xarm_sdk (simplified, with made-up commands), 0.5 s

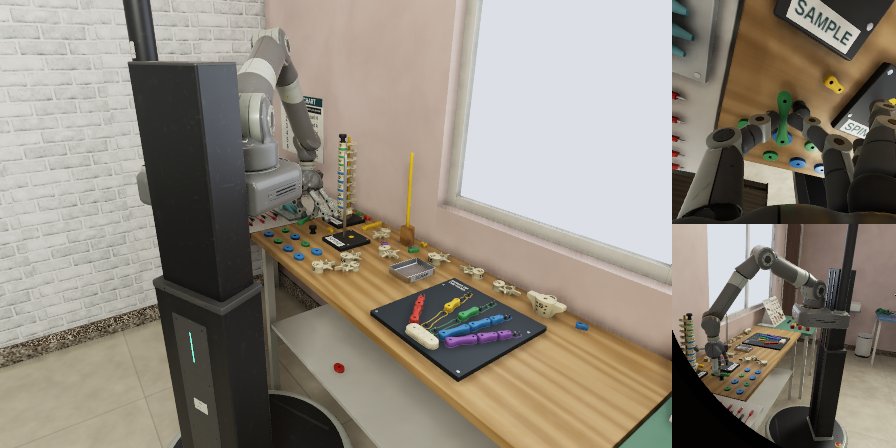R 582 214 67, -10 -6 -99, -2 -100 6, 9, tips 0 -17 176, 30 114 166, 0 15 178, -30 113 165. Base. Camera -665 -705 644, 78 50 -37, 54 -84 0
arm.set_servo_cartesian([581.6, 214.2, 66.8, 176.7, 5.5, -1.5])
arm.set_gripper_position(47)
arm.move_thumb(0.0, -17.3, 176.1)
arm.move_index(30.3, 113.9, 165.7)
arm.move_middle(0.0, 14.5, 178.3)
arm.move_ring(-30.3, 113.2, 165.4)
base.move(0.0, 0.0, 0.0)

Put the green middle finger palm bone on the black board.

arm.set_servo_cartesian([454.9, 133.7, 69.4, 176.3, 5.8, -8.5])
arm.set_gripper_position(0)
arm.move_thumb(0.0, -13.8, 175.1)
arm.move_index(30.3, 114.1, 165.6)
arm.move_middle(0.0, 10.2, 176.9)
arm.move_ring(-30.3, 114.1, 165.1)
